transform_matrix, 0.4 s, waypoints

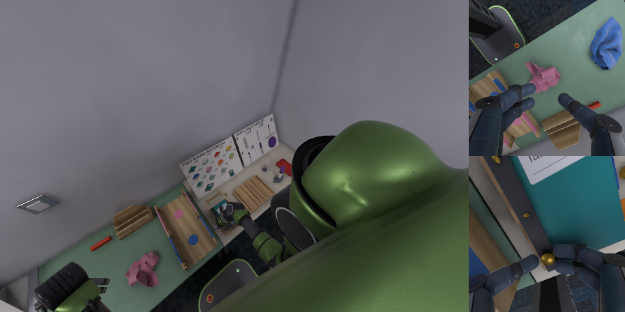R 350 -177 805, 1 -1 -100, -34 -94 1, 18, tips 0 -18 129, 12 17 131, -12 16 131. L 402 342 1085, 0 0 -100, 57 82 0, 32, tips 0 25 145, 12 -24 147, -12 -24 147. Base. Head -39 50. Camera 92 -48 1814, 50 -40 -77, -62 -78 0
right matrix: 0.940 -0.341 0.006 0.350 -0.341 -0.940 -0.012 -0.177 0.010 0.009 -1.000 0.805; gripper: 0.018; thumb: 0.000 -0.018 0.129; index: 0.012 0.017 0.131; middle: -0.012 0.016 0.131
left matrix: -0.820 0.573 0.003 0.402 0.573 0.820 0.001 0.342 -0.002 0.002 -1.000 1.085; gripper: 0.032; thumb: 0.000 0.025 0.145; index: 0.012 -0.024 0.147; middle: -0.012 -0.024 0.147
base: 0.000 0.000 0.000
head: -0.675 0.873

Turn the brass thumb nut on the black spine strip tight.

right matrix: 0.690 0.724 0.008 0.350 0.724 -0.690 0.001 -0.177 0.006 0.005 -1.000 0.805; middle: -0.012 0.017 0.131
left matrix: -0.820 0.573 0.002 0.402 0.573 0.820 0.001 0.341 -0.002 0.002 -1.000 1.085
